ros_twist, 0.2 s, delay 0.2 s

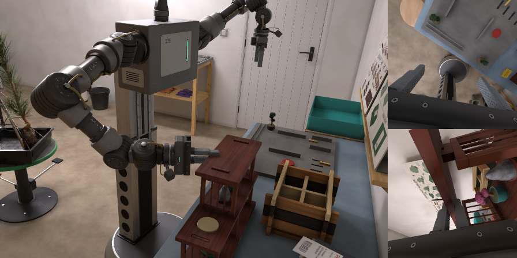R 541 -362 278, 82 57 0, 0 0 -100, 12. L 360 359 424, 0 0 -100, 50 -87 0, 110. Base. Camera 932 -1110 732, -49 78 -40, 84 55 4

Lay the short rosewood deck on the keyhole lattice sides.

right_twist: {linear: {x: 0.000, y: -0.002, z: -0.028}, angular: {x: 0.00, y: 0.00, z: 0.00}}
right_gripper: {position: 0.000}
left_twist: {linear: {x: 0.000, y: 0.000, z: 0.000}, angular: {x: 0.00, y: 0.00, z: 0.00}}
left_gripper: {position: 0.110}
cmd_vel: {linear: {x: 0.000, y: 0.000}, angular: {z: 0.00}}
